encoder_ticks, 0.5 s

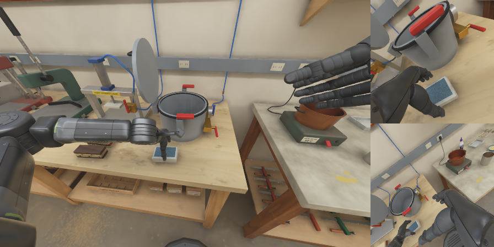R joints 136 57 -67 126 -74 97 -35, 322 -144 427, 35 73 -59, 68 -63 -37, 96, tips 15 -12 123, 21 106 124, 4 106 125, -13 107 122, -28 104 102. L joints 97 49 -99 126 53 -77 91, 445 150 64, -2 -8 -100, -99 -11 2, 88, tips 15 5 124, 21 -98 125, 4 -98 125, -13 -99 121, -28 -99 105. Torso joints 284. Camera 101 12 505, 76 11 -63, 14 -99 -1
3592,2697,1285,3477,1207,3148,1650,96,15,-12,123,21,106,124,4,106,125,-13,107,122,-28,104,102,3148,2604,919,3478,2647,1172,3078,88,15,5,124,21,-98,125,4,-98,125,-13,-99,121,-28,-99,105,284

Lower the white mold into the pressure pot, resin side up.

3592,2697,1285,3477,1208,3148,1650,96,15,-12,123,21,106,124,4,106,125,-13,107,122,-28,104,102,3109,2597,883,3469,2583,1199,3108,87,15,5,124,21,-98,125,4,-98,126,-13,-98,122,-28,-98,105,284
